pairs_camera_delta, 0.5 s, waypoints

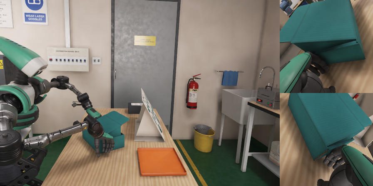R -198 307 1064, -3 98 20, 36 -18 92, 40, tips 15 19 124, 21 74 125, 4 74 125, -13 75 122, -27 77 109. L -312 238 1387, -4 98 20, -89 -12 45, 40, tips 15 -19 124, 21 -74 126, 4 -74 125, -13 -74 122, -28 -77 110. Base. Camera 546, 3 -98 -20

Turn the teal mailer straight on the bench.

R: position x=-51 y=-2 z=+3 rotation rx=-0.3 ry=+8.3 rz=+2.1 grip=+1 thumb thumb_x=+0 thumb_y=-1 thumb_z=+0 index index_x=+0 index_y=+1 index_z=+0 middle middle_x=+0 middle_y=+0 middle_z=+0 ring ring_x=+0 ring_y=+1 ring_z=+0 little little_x=+0 little_y=+1 little_z=+0 | L: position x=+36 y=-4 z=+25 rotation rx=-0.6 ry=+15.4 rz=+3.3 grip=+1 thumb thumb_x=+1 thumb_y=+0 thumb_z=+0 index index_x=+0 index_y=+0 index_z=+0 middle middle_x=+0 middle_y=-1 middle_z=+0 ring ring_x=+0 ring_y=+0 ring_z=+0 little little_x=+0 little_y=+0 little_z=+0 | base forward=+0 left=+0 turn_left=+0.0
